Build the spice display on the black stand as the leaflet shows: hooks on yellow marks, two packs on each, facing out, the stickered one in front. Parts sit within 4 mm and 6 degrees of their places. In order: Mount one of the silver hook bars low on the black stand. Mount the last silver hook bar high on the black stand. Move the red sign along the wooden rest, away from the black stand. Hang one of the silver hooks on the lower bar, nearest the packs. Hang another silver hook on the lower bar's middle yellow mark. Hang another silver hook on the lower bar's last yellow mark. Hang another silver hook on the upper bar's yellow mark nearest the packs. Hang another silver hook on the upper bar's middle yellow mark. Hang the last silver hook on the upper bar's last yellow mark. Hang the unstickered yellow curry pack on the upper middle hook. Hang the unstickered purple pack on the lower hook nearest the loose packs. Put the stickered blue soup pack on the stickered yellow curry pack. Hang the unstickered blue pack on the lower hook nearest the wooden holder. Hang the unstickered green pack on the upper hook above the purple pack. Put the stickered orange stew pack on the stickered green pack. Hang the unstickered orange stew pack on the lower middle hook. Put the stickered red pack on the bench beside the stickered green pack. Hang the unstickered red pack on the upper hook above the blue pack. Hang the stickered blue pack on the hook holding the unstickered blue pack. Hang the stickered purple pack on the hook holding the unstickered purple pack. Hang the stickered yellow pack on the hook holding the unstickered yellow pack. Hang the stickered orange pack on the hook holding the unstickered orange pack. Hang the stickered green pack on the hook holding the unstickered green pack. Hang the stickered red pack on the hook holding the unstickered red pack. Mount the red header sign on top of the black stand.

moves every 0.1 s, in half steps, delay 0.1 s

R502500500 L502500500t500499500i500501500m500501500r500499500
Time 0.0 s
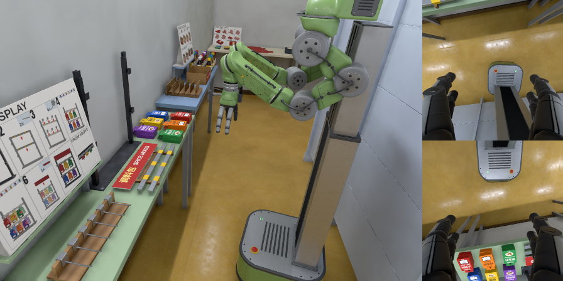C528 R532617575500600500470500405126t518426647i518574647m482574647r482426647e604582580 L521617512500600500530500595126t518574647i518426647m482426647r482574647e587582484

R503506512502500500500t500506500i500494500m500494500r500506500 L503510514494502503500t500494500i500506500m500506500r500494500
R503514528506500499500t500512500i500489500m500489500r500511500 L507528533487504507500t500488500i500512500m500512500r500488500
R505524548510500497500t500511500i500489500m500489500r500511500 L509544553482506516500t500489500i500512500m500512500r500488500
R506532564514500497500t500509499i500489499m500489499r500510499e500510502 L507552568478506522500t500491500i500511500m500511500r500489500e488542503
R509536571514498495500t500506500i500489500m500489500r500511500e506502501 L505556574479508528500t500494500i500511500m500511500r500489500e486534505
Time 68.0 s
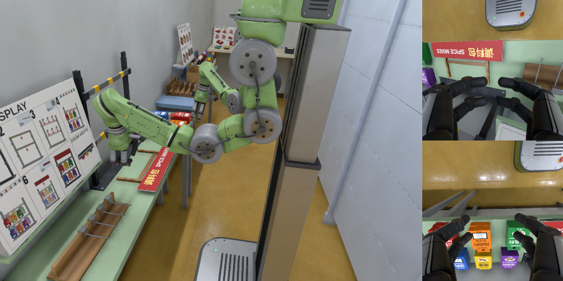C528 R486644594483599502487500401079t518452647i518547647m482547647r482453647e535598528 L429633452503594535486535407015t518515631i518484630m482484631r482515630e502596425

L492526392
L492524392498502500500
L492524394
L492524394
L492524394
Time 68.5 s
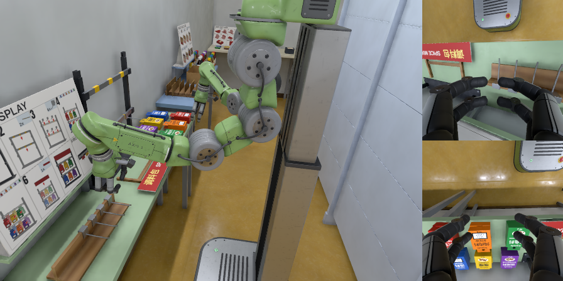C528 R486644594483599502487500401079t518452647i518547647m482547647r482453647e535598528 L426641421503594535486535407015t518515631i518484630m482484631r482515630e499597417

L492524394
L492526394498500500500
L489534403
L487548415
L486556439
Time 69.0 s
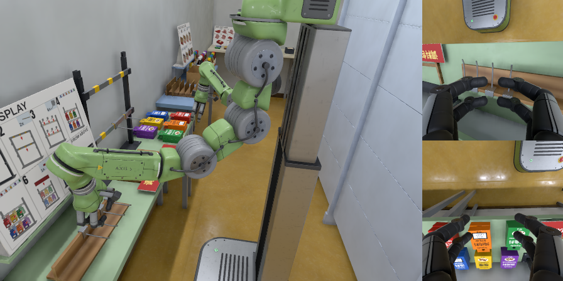C528 R486644593483599502487500401079t518452647i518547647m482547647r482453647e535598528 L424650398504594535486535407015t518515631i518484630m482484631r482515630e492597407

L488550469
L491534491
L496514501
hold
hold
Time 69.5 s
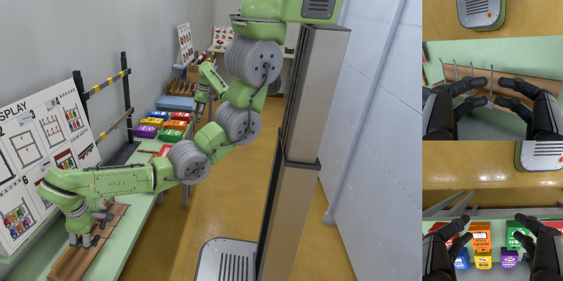C528 R486644594483599502487500401079t518452647i518547647m482547647r482453647e535598527 L422657394503594534485534407015t518515631i518484630m482484631r482515630e489599405

hold
hold
L502500500500502500500
L502500502
L500500502500500500500
L500498502
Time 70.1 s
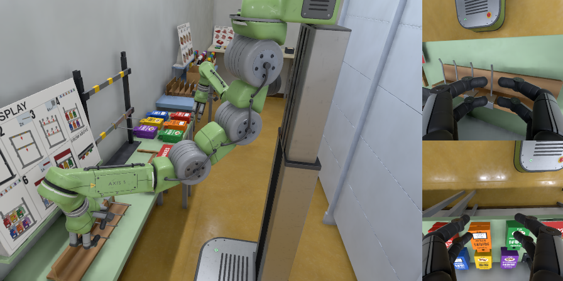C528 R486644593483599502487500401079t518452647i518547647m482547647r482453647e535598527 L422658394504594534485534407015t518515631i518484630m482484631r482515630e489599405

hold
hold
L503512506
L504526512500502500500
L504534514
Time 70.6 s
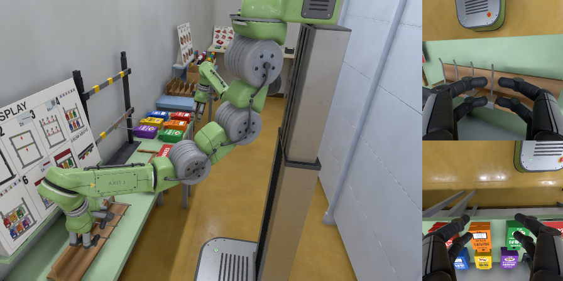C528 R486644593483599502487500401079t518452647i518547647m482547647r482453647e535598527 L422659395504594534485534407015t518515631i518484630m482484631r482515630e489600406

L502532512
L501526510
L503518508
L503508504
hold
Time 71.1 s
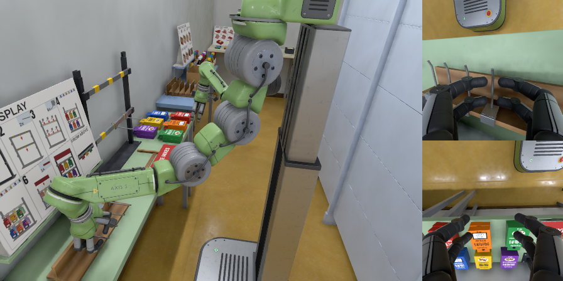C528 R486644593483599502487500401079t518452647i518547647m482547647r482453647e535598527 L422667397504594534484534407015t518515631i518484630m482484631r482515630e490602407

hold
Lt500497500i500502500m500503500r500498500
Lt500495500i500505500m500505500r500495500
Lm500505500
Lt500496500i500505500m500505500r500495500
Lt500497500i500505500m500505500r500495500
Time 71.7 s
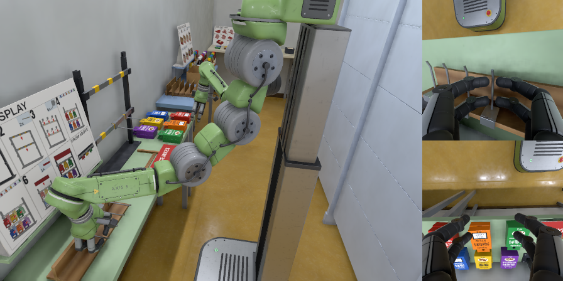C528 R486644593483599502487500401079t518452647i518547647m482547647r482453647e535598527 L422667397504594534484534407007t518511631i518488630m482489631r482511630e490602407

Lt500497500i500505500m500505500r500495500
Lt500496500i500505500m500505500r500495500
Lt500496500i500502500m500500499r500501500
Lt500498498i500505497m500506496r500495497
Lt500498497i500505496r500494496
